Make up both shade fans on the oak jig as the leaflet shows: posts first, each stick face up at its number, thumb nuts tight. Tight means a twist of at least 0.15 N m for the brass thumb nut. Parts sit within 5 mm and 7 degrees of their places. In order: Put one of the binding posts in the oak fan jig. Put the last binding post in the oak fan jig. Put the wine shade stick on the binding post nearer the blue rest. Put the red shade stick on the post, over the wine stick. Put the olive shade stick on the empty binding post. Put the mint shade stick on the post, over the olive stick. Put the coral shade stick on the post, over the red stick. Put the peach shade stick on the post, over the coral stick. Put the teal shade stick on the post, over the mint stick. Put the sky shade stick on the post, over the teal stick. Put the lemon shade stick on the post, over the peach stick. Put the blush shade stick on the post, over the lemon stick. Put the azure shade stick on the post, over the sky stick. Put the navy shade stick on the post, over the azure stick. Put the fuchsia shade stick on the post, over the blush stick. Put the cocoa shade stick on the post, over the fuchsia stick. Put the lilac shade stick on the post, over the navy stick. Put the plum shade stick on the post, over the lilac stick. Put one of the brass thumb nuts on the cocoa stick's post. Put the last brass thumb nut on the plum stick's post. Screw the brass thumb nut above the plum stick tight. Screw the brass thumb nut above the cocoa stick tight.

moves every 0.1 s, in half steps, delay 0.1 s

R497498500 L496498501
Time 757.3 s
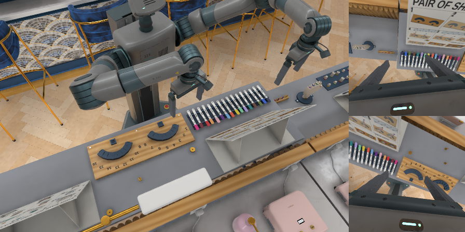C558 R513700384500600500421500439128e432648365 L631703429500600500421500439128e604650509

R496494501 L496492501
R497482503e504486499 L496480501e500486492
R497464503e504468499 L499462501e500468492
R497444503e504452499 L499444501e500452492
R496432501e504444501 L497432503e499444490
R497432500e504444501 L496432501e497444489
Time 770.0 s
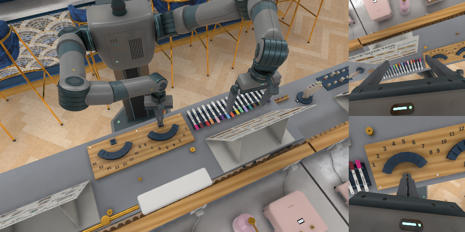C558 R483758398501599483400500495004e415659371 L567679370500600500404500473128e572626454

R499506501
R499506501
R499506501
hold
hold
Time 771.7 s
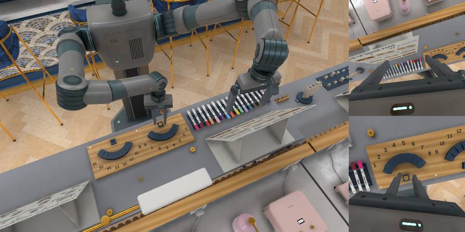C558 R483756397501599483400500495040e414657371 L567679369500600500404500473128e572626454

R467474401506488500500e420500481
R461490379508482500500
R458498374510480502500
R458498371510478502500
R458498374510476502500
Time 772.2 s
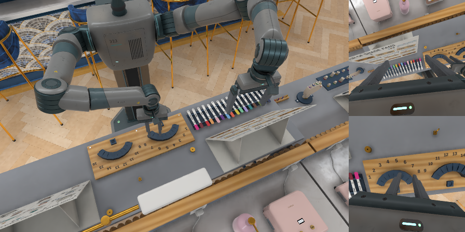C558 R477750375502599488401500484040e398657368 L567679369500600500404500473128e572626454

R458498374510476502500
R456498372511476503500e459532490
R456502372508478503500
R458504374508480503500
R461514385506482503500
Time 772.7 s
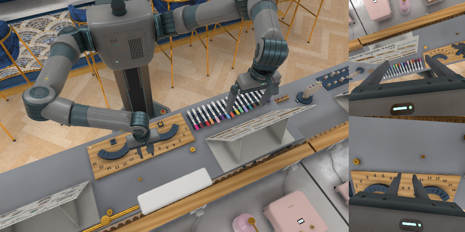C558 R469750349501600497405500468040e386664365 L567679369500600500404500473128e573626454

R466522396506486503500
R470528415501490501500
R477530433
R482526453
R488522470
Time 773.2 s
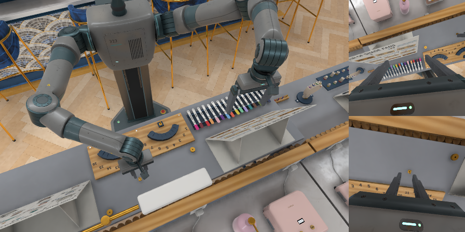C558 R463755331500600501408500461040e386672364 L567679369500600500404500473128e573626454

R493512484
hold
hold
hold
R499506501e511502500
R499514501
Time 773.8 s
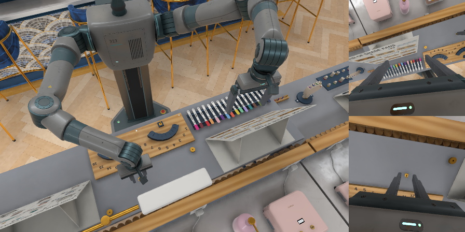C558 R462758327500600500408500460040e386674363 L567679369500600500404500473128e573626454

R499522501
R499526501500500500500
R497526503
R497522503
R497514503
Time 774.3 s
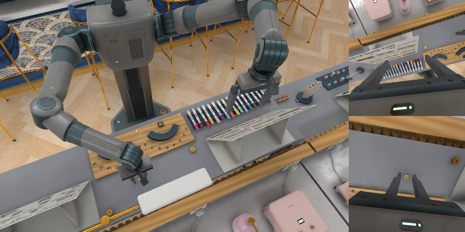C558 R462762327500600500408500460040e387676363 L567679369500600500404500473128e572627454

hold
hold
hold
R497498500500500500460
hold
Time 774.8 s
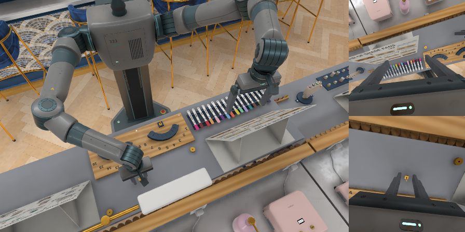C558 R462764327500600500408500460040e387677363 L567679369500600500404500473128e572627454

hold
hold
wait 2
R497488503 L493504507500500500460
R497470503 L488514514500500500460
R491446511 L478532527500498500460
